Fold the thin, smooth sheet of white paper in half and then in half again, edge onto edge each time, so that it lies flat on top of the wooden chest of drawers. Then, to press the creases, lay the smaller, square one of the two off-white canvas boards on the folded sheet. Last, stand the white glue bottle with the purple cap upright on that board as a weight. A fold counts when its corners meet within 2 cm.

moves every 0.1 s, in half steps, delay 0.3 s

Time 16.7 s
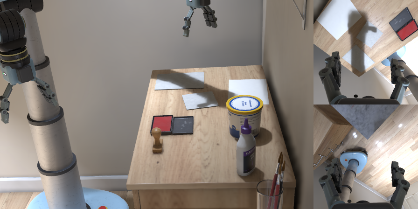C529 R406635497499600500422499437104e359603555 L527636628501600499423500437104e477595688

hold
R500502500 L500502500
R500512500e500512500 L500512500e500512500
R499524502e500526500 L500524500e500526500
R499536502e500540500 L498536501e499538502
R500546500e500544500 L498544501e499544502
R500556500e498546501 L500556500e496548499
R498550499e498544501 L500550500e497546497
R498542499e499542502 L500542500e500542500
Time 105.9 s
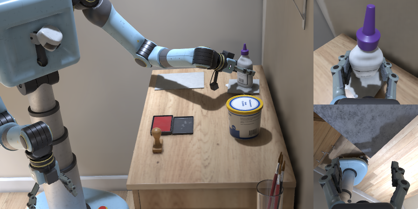C529 R405710498498600501422499437104e359678555 L572685643576548544550500413061e475672676

hold
hold
hold
L496498499
L480494488
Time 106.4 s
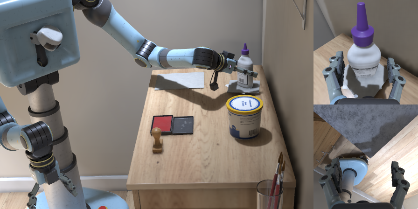C529 R405710498498600501422499437104e359678555 L572685643576548544550500413100e475672675

L459488476
L448480471
L446472469
L446460469
L446450469
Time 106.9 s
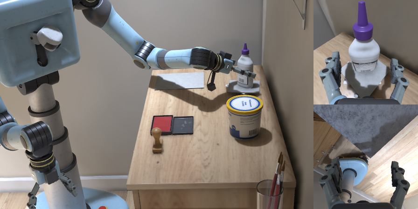C529 R405710498498600501422499437104e359678555 L568684640576548544550500413104e473674674

L446442469
L450444470
L468464481
hold
L499498502
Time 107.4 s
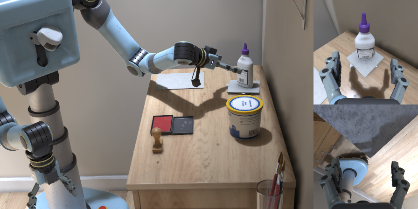C529 R405710498498600501422499437104e359678555 L553673632576548544550500413104e468678666

hold
hold
hold
hold
hold
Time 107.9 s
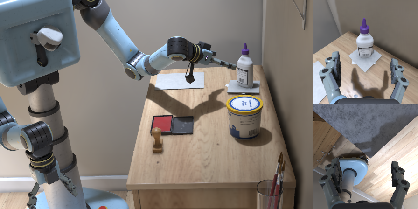C529 R405710498498600501422499437104e359678555 L549669630576548544550500414104e466679662

hold
hold
hold
hold
hold
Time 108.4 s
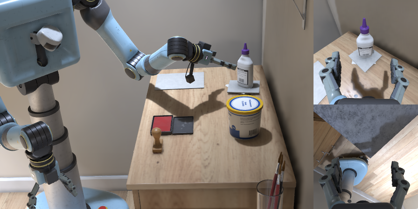C529 R405710498498600501422499437104e359678555 L549669630576548544550500414104e466679662

hold
hold
hold
hold
hold
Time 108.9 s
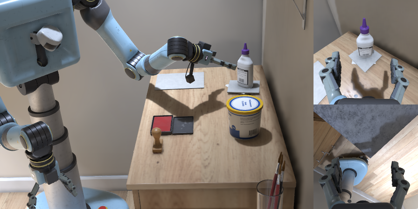C529 R405710498498600501422499437104e359678555 L549669630576548544550500414104e466679662

done
